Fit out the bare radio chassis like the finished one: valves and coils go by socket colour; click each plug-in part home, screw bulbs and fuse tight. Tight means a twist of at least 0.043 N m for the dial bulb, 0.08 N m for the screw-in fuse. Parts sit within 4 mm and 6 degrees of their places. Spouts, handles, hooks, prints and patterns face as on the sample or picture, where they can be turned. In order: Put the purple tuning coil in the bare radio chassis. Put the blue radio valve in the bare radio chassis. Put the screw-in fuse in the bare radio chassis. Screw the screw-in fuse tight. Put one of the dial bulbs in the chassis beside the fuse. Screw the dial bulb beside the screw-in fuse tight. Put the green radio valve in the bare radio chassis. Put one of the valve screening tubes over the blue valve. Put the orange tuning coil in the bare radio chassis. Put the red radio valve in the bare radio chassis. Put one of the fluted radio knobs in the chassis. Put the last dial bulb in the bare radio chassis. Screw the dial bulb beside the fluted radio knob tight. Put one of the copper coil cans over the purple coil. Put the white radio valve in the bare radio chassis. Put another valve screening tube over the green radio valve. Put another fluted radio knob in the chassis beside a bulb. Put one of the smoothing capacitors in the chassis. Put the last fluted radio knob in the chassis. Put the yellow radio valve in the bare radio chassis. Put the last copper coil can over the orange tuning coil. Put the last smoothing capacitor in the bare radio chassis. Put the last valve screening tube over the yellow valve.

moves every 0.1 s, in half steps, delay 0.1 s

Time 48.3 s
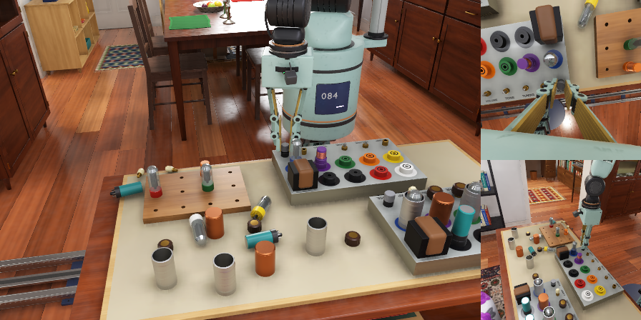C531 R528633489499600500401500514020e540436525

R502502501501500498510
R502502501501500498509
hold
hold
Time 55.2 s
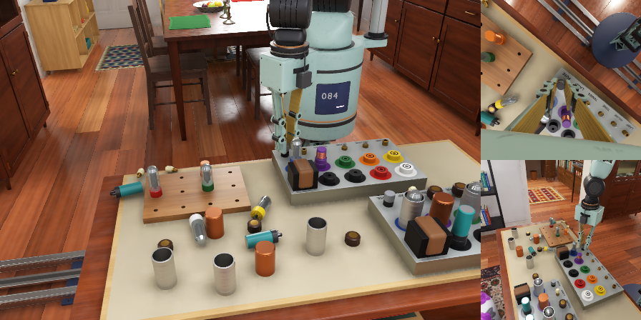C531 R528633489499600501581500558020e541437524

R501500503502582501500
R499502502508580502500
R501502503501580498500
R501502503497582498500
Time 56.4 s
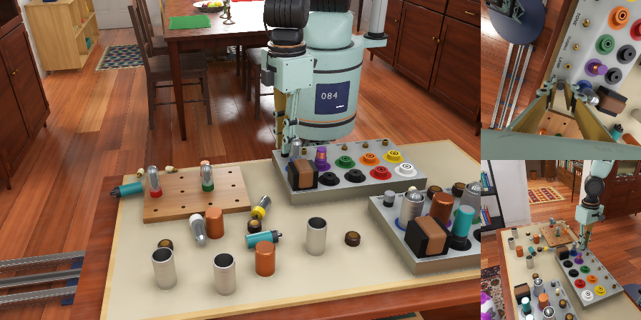C531 R527634489500600500532500405020e540437524

R502502501501580498500
R502502501500580500500
R502502501500582500500
R502502501501582498500
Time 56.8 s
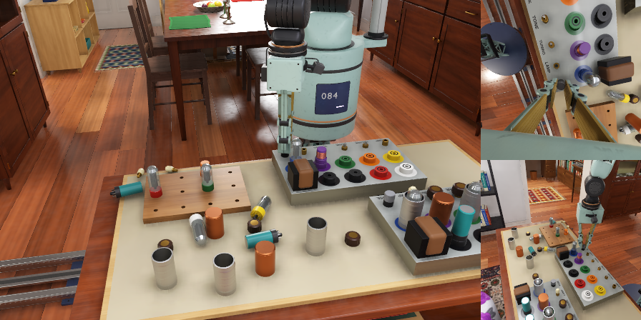C531 R527634489500600500471499404020e540437524

R502502501500580500500
R502502501498580499500
R502502501501582498500
R502502501500582500500
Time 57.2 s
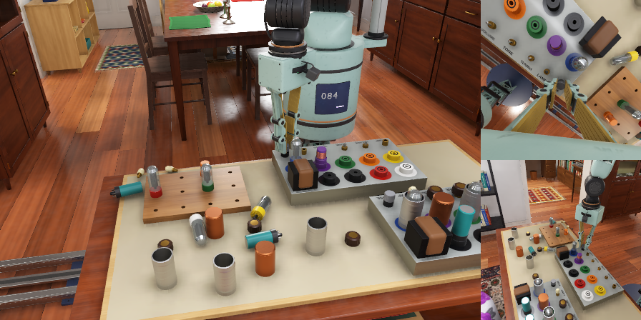C531 R527634489500600500421500439020e540437524

R502502501500582500500
R502502501499580497500
R502502501501572498500
R502502501500542500500
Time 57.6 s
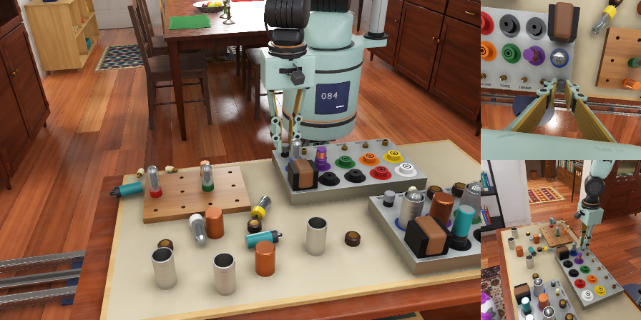C531 R527634489500600500400500497020e540437524

R502502501500514500500
hold
hold
R500502500501500498510
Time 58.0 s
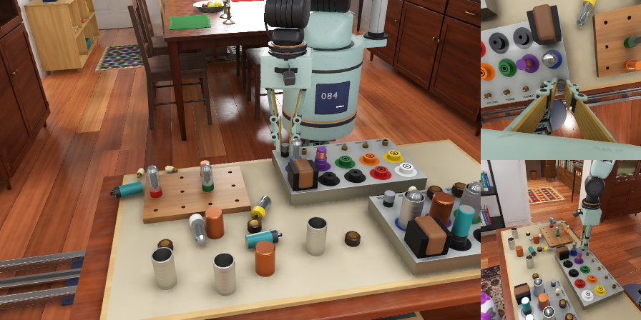C531 R528634489500600500401500516020e540437524

R500502500501500498509
hold
hold
R500500500500492500500
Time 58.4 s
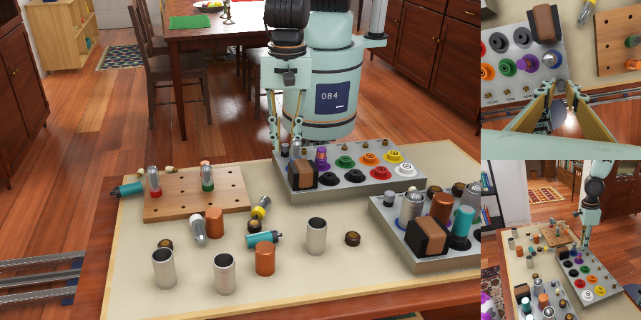C531 R528634490500600500401500516030e540437524

R500498500500462500500
R500498500499432502500
R500500500497422501500
R500500500500420500500
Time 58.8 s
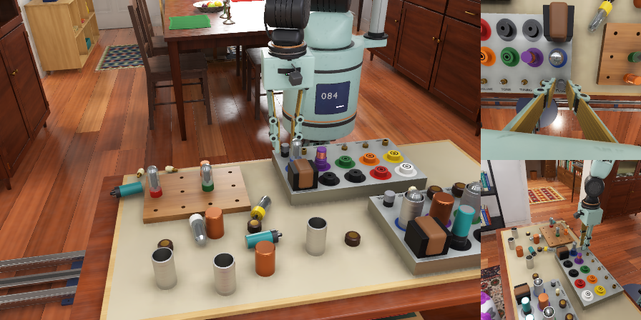C531 R528634490500600500401500488030e540437524

R500500500500420500500
R500500500500420500500
R499500502500420500500
R500500500500420500500
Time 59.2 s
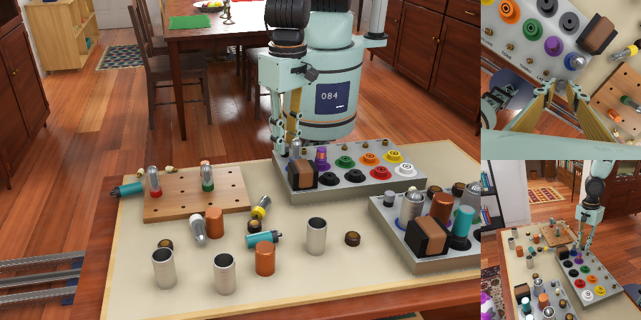C531 R528634490500600500426500433030e540437524

R500500500500420500500
R500500500500420500500
R500500500500420500500
R500500500500420500500
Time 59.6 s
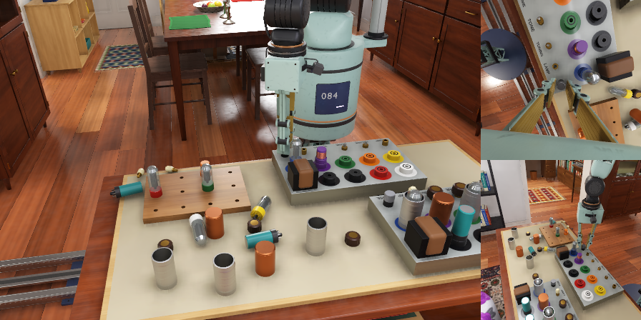C531 R528634490500600500478500402030e540437524

R500500500500420500500
R500500500500420500500
R500500500500420500500
R500500500499422502500
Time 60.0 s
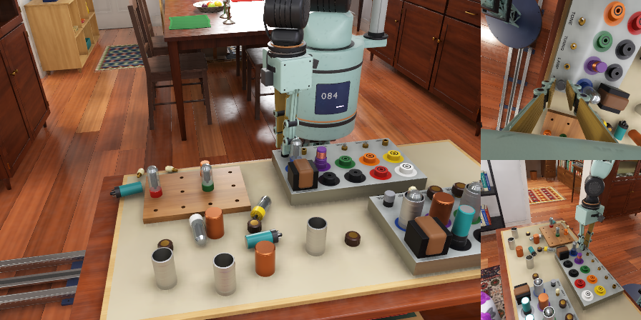C531 R528634490501600500539500408030e540437524

R500500500499420502500
R500500500500420500500
R500500500500420500500
R500500500500420500500
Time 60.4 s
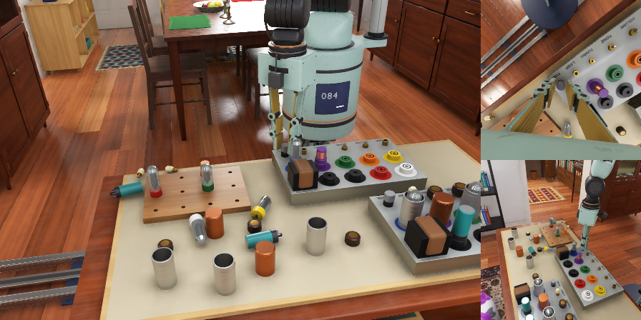C531 R528634490500600500585500448030e540437524

R500500500500420500500
R500502500500422500500
R500500500500422500500
R500500500500420500500
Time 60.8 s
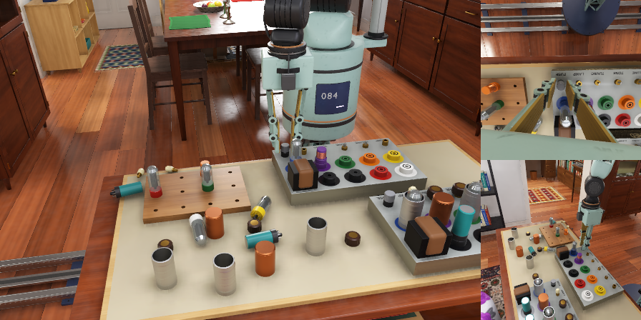C531 R528634490501600500600499507030e540437524

R500500500500420500500
R500500500499420502500
R500500500499420502500
R500500500500420500500
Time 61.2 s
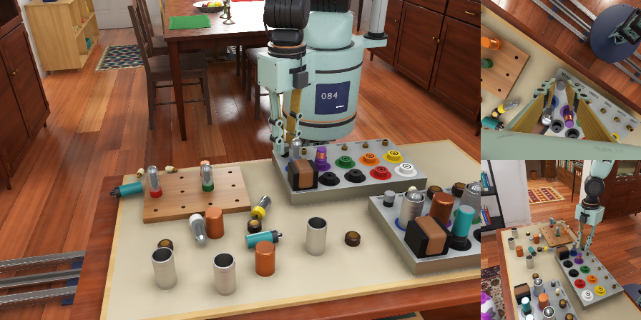C531 R528634490500600500577500564030e540437524

R500500500500420500500
R500500500500422500500
R500500500500422500500
R500500500500420500500
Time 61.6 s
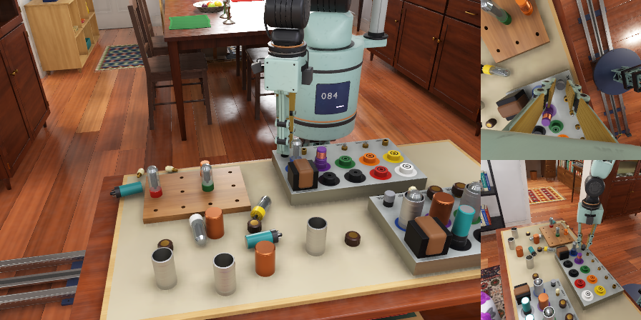C531 R528634490500600500526500596030e540437524

R500500500500418500500
R500500500500420500500
R500500500500422500500
R500500500500420500500
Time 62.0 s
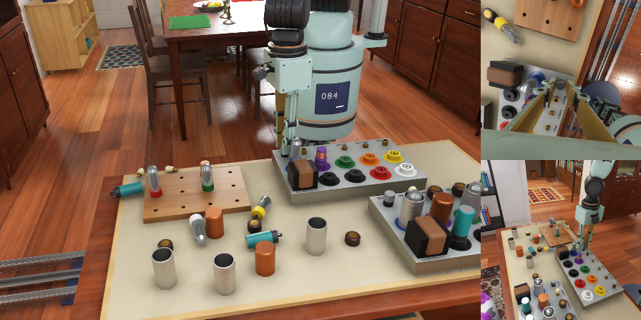C531 R528634490500600500465500594030e540437524

R500500500500420500500
R500500500500428500500
R500500500498458499500
hold
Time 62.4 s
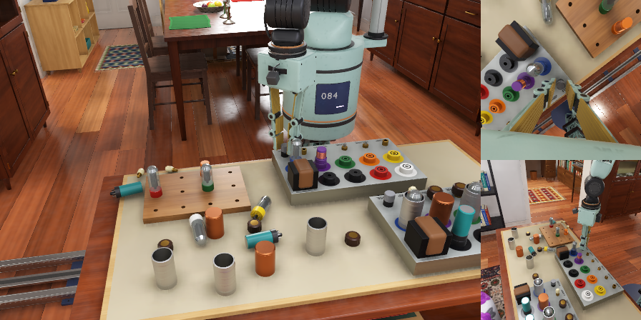C531 R528634490500600500419500558030e540437524

R500500500500500500500
hold
hold
R500500500500500500485
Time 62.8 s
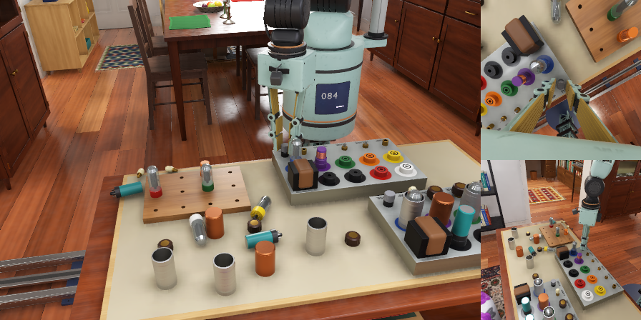C531 R528634490500600500415500553030e540437524

hold
hold
hold
hold
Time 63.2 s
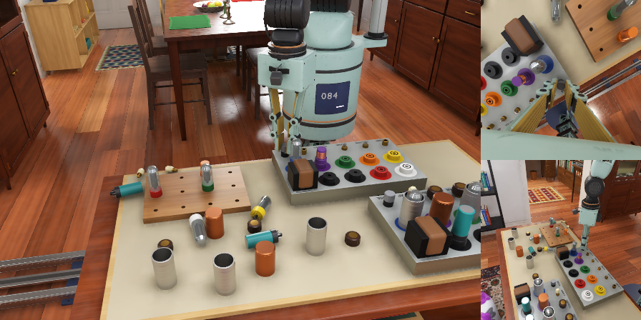C531 R528634490501600500415501553021e540437524

hold
R500500500500508500500
R500500500500538500500
R500500500500568500500
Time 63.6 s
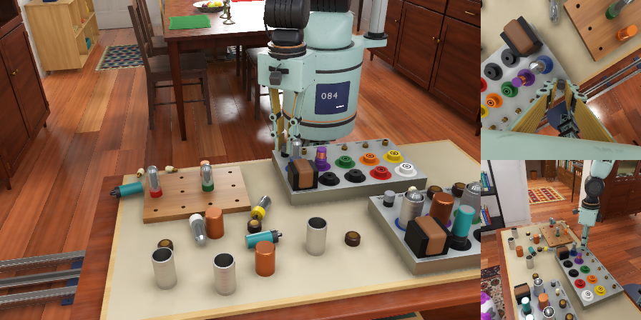C531 R528634490501600500419501559020e540437524

R500500500500580500500
R500500500500580500500
R500500500500580500500
R500500500500578500500
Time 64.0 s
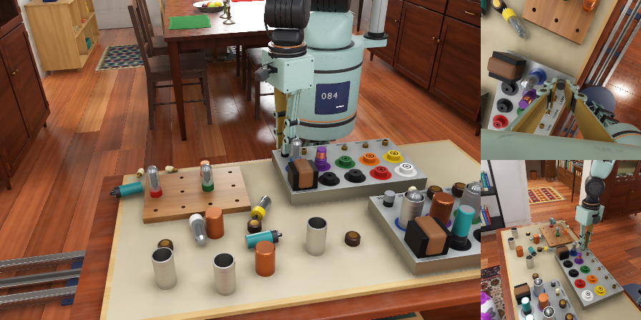C531 R528634489500600500467501594020e540437524

R499500502500580500500
R499500502501580498500
R499500502501580498500
R499500502502580501500
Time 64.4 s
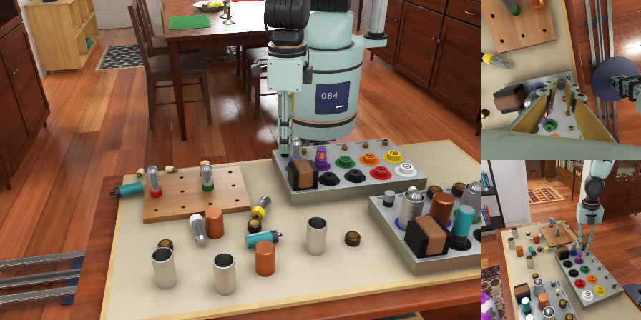C531 R528634489501600499527500596020e540437524

R499500502502580501500
R499500502501580498500
R501500503499580497500
R501500503502582501500
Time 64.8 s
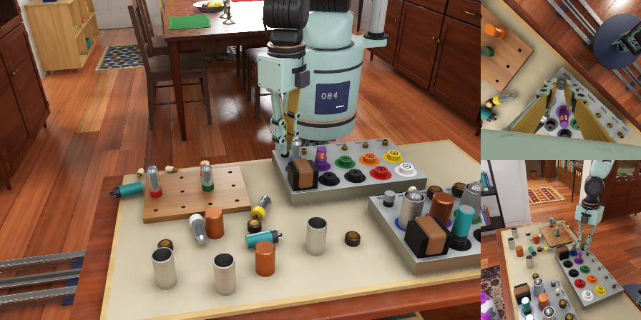C531 R528634489502600499578499563020e539437524

R501500503503580502500
R501500503499580497500
R501500503499580497500
R501500503504580500500
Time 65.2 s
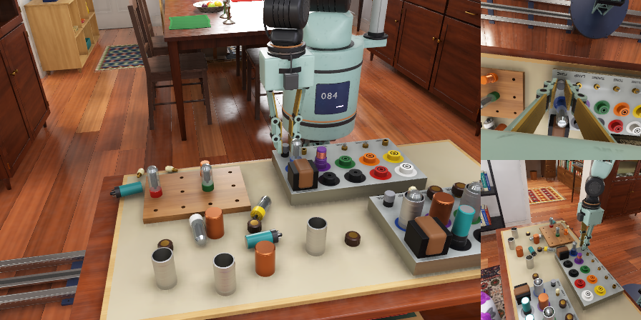C531 R527634489501600498600499505020e539437524

R501500503503580499500
R501500503498580499500
R501500503500580500500
R501500503503580499500
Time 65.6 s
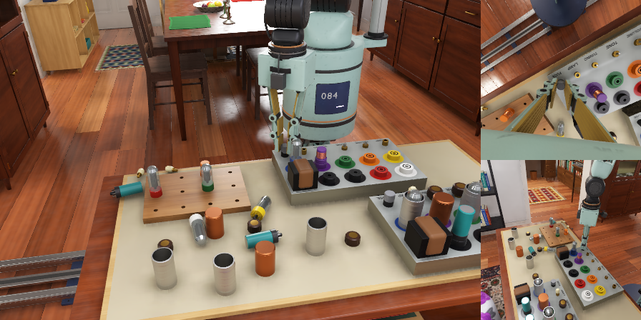C531 R527634489500600499584500446020e540437524

R501500503501580498500
R501500503501580498500
R502500501501580498500
R503500502500580500500
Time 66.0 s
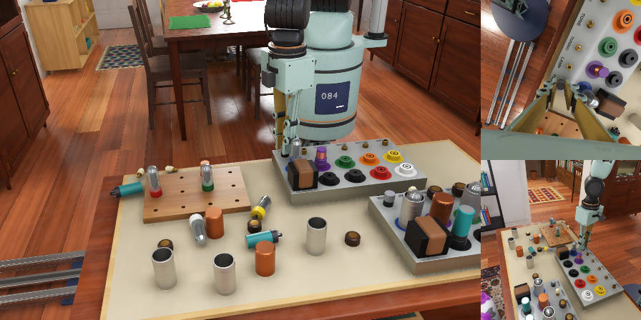C531 R527634489500600500538500407020e540437524

R502500501500580500500
R502500501499580497500
R502500501499580495500
R502500501502580501500
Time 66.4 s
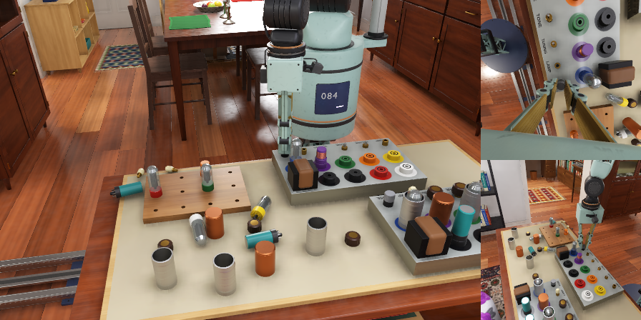C531 R527634489502600499477500403021e539437524

R502500501502580504500
R502500501498580499500
R502500501497582493500
R502500501501580498500
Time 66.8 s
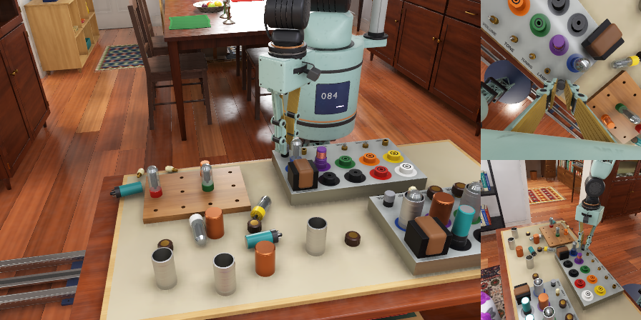C531 R527634490502600499425500434021e540437524

R502500501505582503500
R502500501502580501500
R502500501497580498500
R502500501500574500500
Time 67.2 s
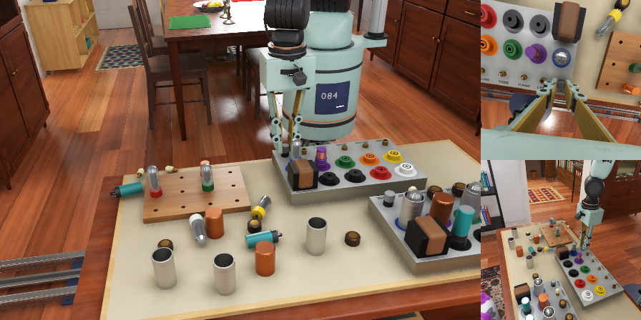C531 R527634490501600499401501490020e540437524

R500500500502544501500
hold
hold
R500500500500500500510
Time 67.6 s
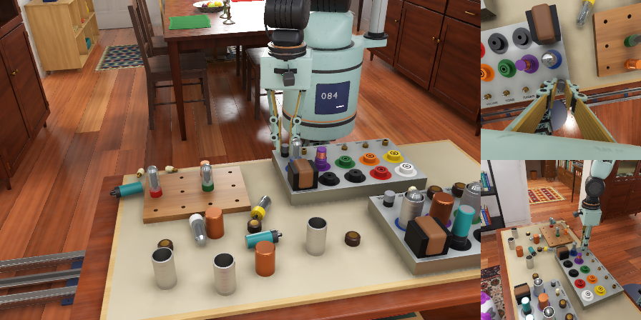C531 R528634490500600499402500517020e540437524

R500500500501500498509
hold
hold
hold
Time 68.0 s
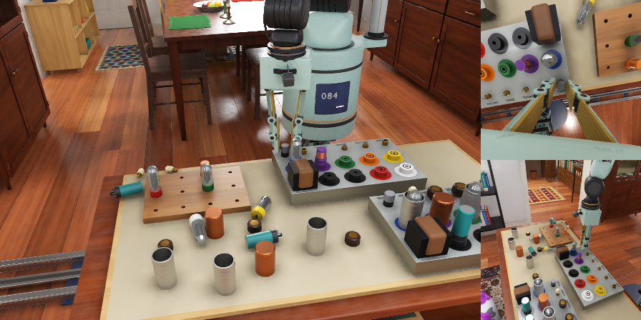C531 R527634490501600500402501517030e539437524

R500500500499478502500
R500500500499446502500
R502500501500426500500
R500500500500422500500
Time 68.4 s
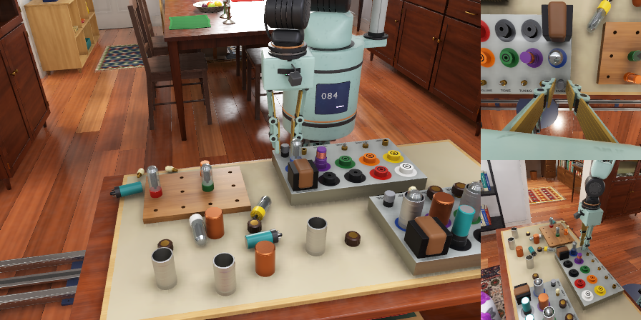C531 R528634490500600500400500490030e540437524

R500500500500422500500
R500500500500422500500
R500500500500422500500
R500500500500422500500
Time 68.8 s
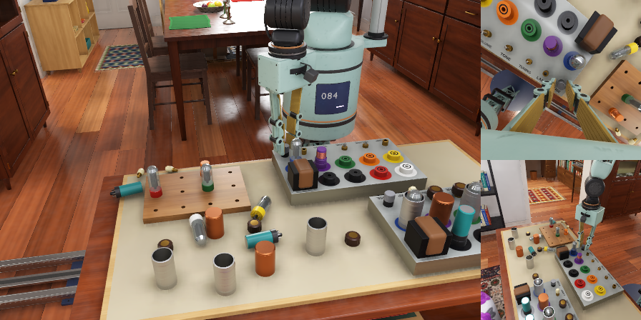C531 R528634490500600500424500435030e540437524

R500500500500422500500
R500500500500422500500
R500500500500420500500
R500500500500422500500
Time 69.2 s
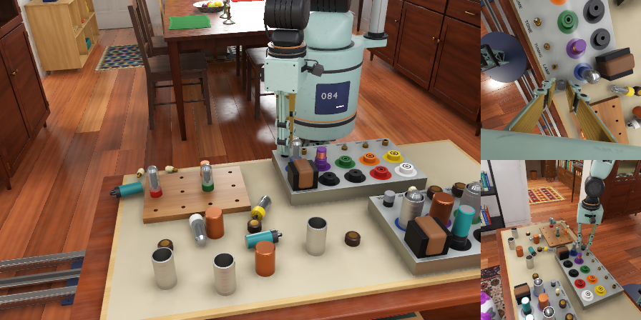C531 R528634490500600500474500403030e540437524

R500500500500422500500
R500500500500422500500
R500500500500422500500
R500500500500422500500
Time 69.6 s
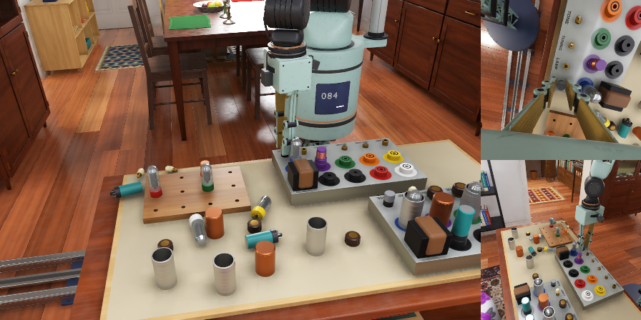C531 R528634490501600500534500406030e540437524

R500500500499422502500
R500500500499422502500
R500500500500422500500
R500500500500422500500
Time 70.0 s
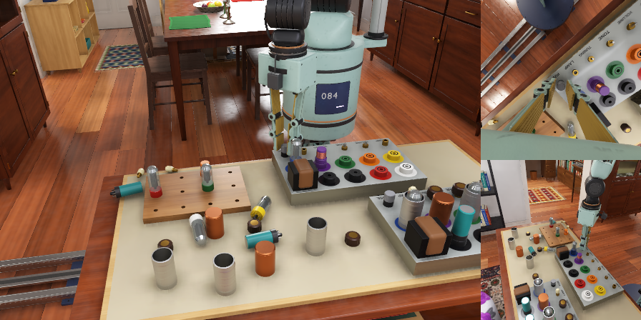C531 R528634490500600500582500442030e540437524

R500500500500422500500
R500500500500422500500
R500500500500422500500
R500500500500440500500
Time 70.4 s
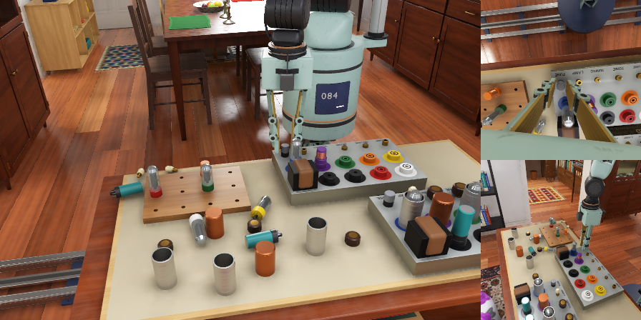C531 R528634490500600500600500499030e540437524

R500500500500472500500
hold
hold
R500500500500502500485
R500500500500500500500
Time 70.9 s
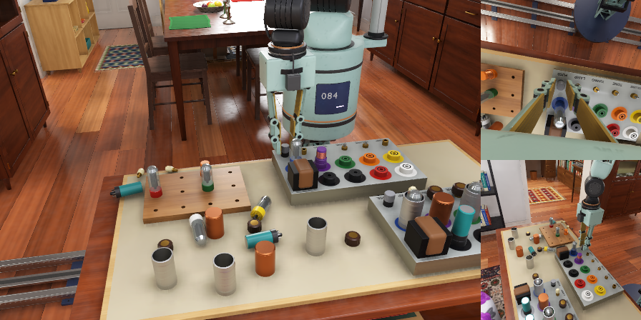C531 R528634490500600500598500519030e540437524

hold
hold
hold
hold
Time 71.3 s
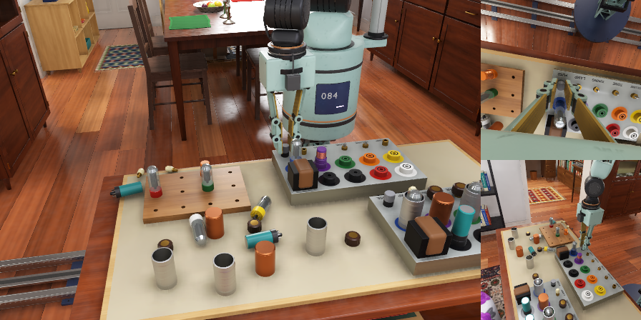C531 R527634490500600500598500519020e540437524

R502500501500506500500
R502500501500536500500
R500500500500566500500
R500500500500580500500
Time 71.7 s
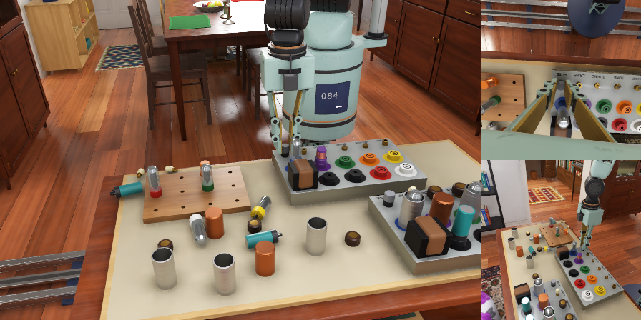C531 R527634490500600500600500500020e540437524

R500500500500582500500
R500500500500580500500
R500500500501582498500
R500500500501582498500
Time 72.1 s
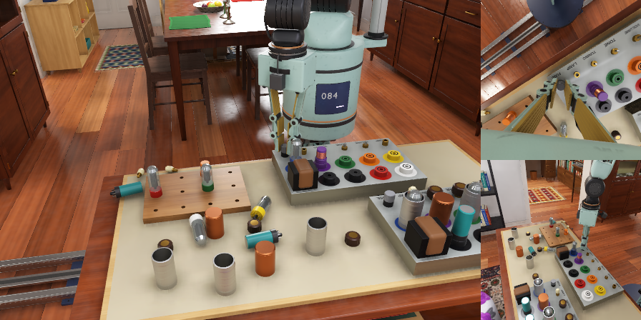C531 R528634490500600500581500442020e540437524

R500500500500580500500
R500500500500582500500
R500500500500582500500
R500500500500582500500
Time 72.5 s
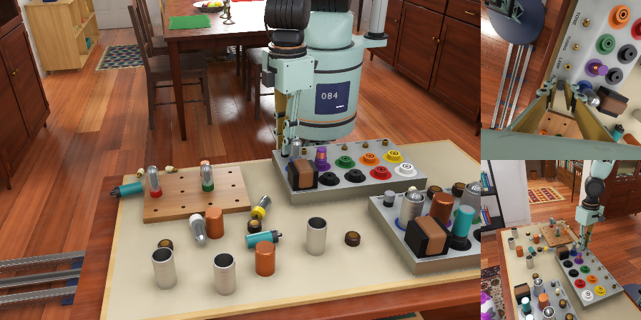C531 R528634489500600500531500405020e540437524

R500500500500582500500
R499500502501580498500
R499500502501582498500
R501500503502584501500
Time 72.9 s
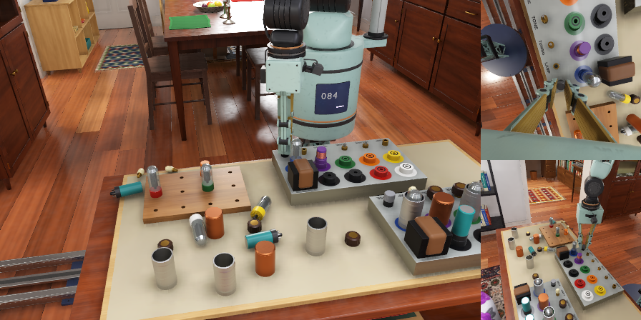C531 R527634489501600500471500404021e539437524

R501500503500584500500
R499500502500584500504
R499500502500584500500
R501502503503584499500
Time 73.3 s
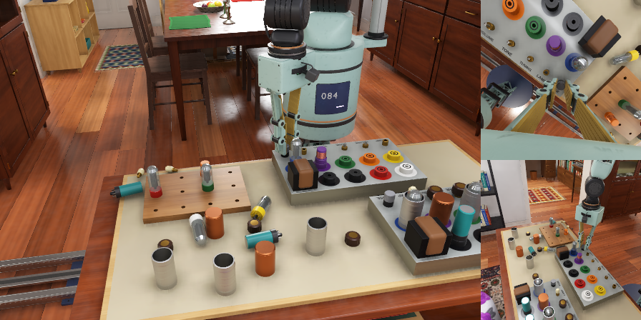C531 R527634489500600499420500440021e540437524

R502502501503584499500
R503502499500582500500
R501500498500578500510
R500500500501548498508
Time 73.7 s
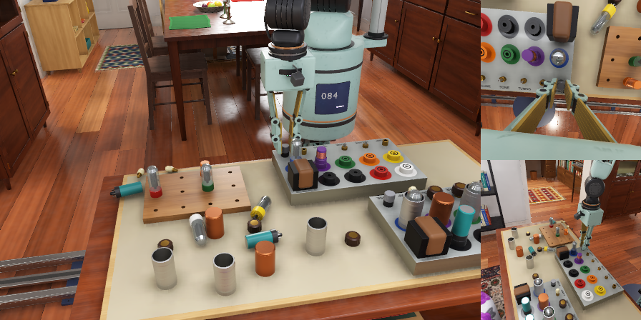C531 R528635490500600500400500498025e540437524

R500500500500516500500
R500500500500502500500
R500500500
hold
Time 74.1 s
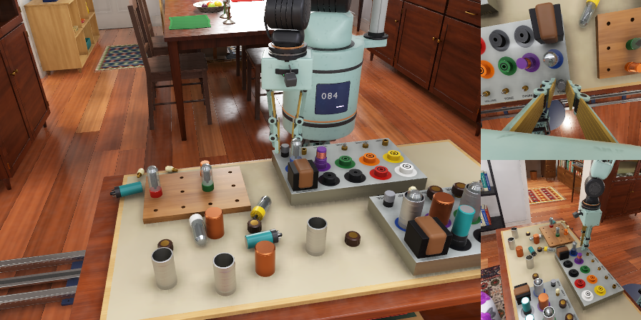C531 R528635489500600500401500513030e540437524

hold
hold
hold
R500478500501500498500
R493458500503500495503
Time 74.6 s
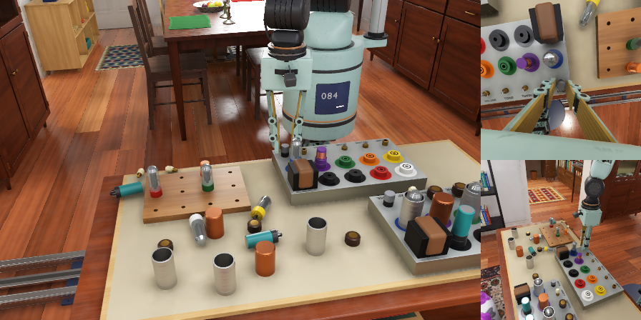C531 R528634490501600500401501513030e540437524

R460458501505498487500
R427474498508498479500
R410492498506498474500
R409502500501498470500
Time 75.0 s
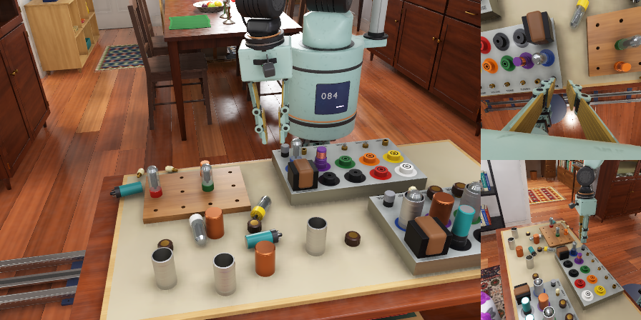C531 R517626489511599504401511512033e533435530

R407510500494500471500
R407510500488500474500
R409510500481502477500
R408510499474504477500
